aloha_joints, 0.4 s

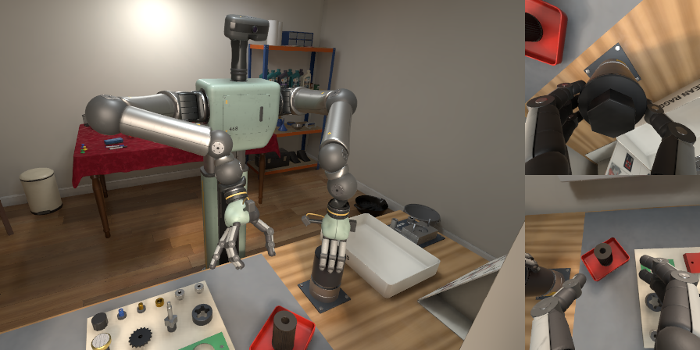R joints 103 48 -110 117 -57 -35 -119, 627 -203 219, 67 3 -75, 4 -100 -1, 79, tips 0 -49 145, 23 47 147, 0 47 147, -23 102 129. L joints 102 0 -125 59 -64 27 111, 648 42 146, 2 1 -100, -76 65 -1, 84, tips 0 51 144, 23 -46 146, 0 -51 146, -23 -43 146. Torso joints 769. Base. Camera 1136 -472 710, -80 44 -42, 46 88 5
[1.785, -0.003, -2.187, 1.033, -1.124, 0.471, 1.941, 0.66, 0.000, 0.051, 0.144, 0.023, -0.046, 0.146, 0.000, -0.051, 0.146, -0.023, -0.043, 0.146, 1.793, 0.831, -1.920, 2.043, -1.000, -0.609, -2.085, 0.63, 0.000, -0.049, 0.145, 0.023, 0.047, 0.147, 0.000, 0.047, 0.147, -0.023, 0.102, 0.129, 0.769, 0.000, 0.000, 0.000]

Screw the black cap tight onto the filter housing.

[1.795, -0.021, -2.234, 1.028, -1.090, 0.513, 1.061, 0.55, 0.000, 0.008, 0.135, 0.023, -0.022, 0.144, 0.000, -0.026, 0.144, -0.023, -0.020, 0.143, 1.792, 0.831, -1.920, 2.042, -0.999, -0.609, -2.086, 0.63, 0.000, -0.050, 0.145, 0.023, 0.048, 0.147, 0.000, 0.048, 0.147, -0.023, 0.103, 0.129, 0.769, 0.000, 0.000, 0.000]
